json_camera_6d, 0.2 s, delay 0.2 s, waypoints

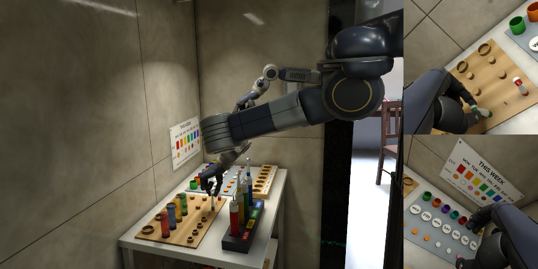R 199 -66 1300, 6 97 22, -93 -3 37, 50, tips 15 15 124, 23 79 125, 7 79 125, -10 40 66, -21 39 60. L 41 225 1092, 6 97 23, 93 3 -36, 0, tips 15 -35 124, 16 -57 126, 7 -43 74, -10 -40 66, -22 -39 59. Base. Camera 545, -6 -97 -23
{"right": {"position": [0.199, -0.066, 1.300], "rotation": [-0.370, 0.228, -0.900, -0.927, -0.028, 0.374], "gripper": 0.050, "thumb": [0.015, 0.015, 0.124], "index": [0.023, 0.079, 0.125], "middle": [0.007, 0.079, 0.125], "ring": [-0.010, 0.040, 0.066], "little": [-0.021, 0.039, 0.060]}, "left": {"position": [0.041, 0.225, 1.092], "rotation": [0.351, -0.233, 0.907, 0.934, 0.026, -0.355], "gripper": 0.000, "thumb": [0.015, -0.035, 0.124], "index": [0.016, -0.057, 0.126], "middle": [0.007, -0.043, 0.074], "ring": [-0.010, -0.040, 0.066], "little": [-0.022, -0.039, 0.059]}, "base": [0.000, 0.000, 0.000]}

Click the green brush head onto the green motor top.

{"right": {"position": [0.199, -0.066, 1.300], "rotation": [-0.371, 0.228, -0.900, -0.927, -0.026, 0.375], "gripper": 0.050, "thumb": [0.015, 0.014, 0.124], "index": [0.023, 0.079, 0.125], "middle": [0.007, 0.079, 0.125], "ring": [-0.010, 0.040, 0.065], "little": [-0.022, 0.040, 0.059]}, "left": {"position": [0.063, 0.151, 1.054], "rotation": [0.351, -0.233, 0.907, 0.934, 0.026, -0.355], "gripper": 0.000, "thumb": [0.017, -0.052, 0.119], "index": [0.019, -0.042, 0.120], "middle": [0.007, -0.044, 0.067], "ring": [-0.009, -0.040, 0.059], "little": [-0.020, -0.040, 0.054]}, "base": [0.000, 0.000, 0.000]}
